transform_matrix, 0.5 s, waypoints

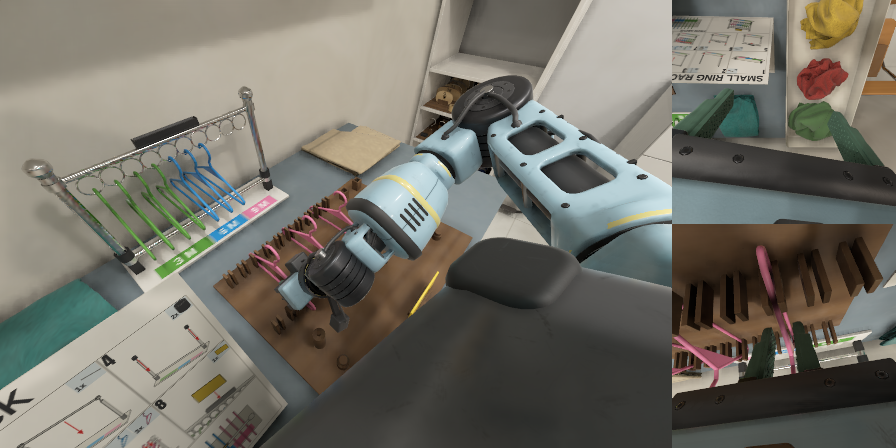R 471 -144 65, 62 15 -77, -23 97 0, 22. L 314 443 462, 0 0 -100, 0 100 0, 110. Base. Head -37 47. Camera 188 -48 538, 54 -41 -73, -61 -80 0
right matrix: -0.749 -0.226 0.623 0.471 -0.171 0.974 0.148 -0.144 -0.640 0.004 -0.768 0.065; gripper: 0.022
left matrix: -1.000 0.000 0.004 0.314 0.000 1.000 0.001 0.443 -0.004 0.001 -1.000 0.462; gripper: 0.110
base: 0.000 0.000 0.000
head: -0.651 0.819

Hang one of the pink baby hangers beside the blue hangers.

right matrix: -0.749 -0.228 0.622 0.489 -0.172 0.974 0.150 -0.139 -0.639 0.006 -0.769 0.043
left matrix: -1.000 0.000 0.003 0.314 0.000 1.000 0.001 0.443 -0.003 0.001 -1.000 0.461
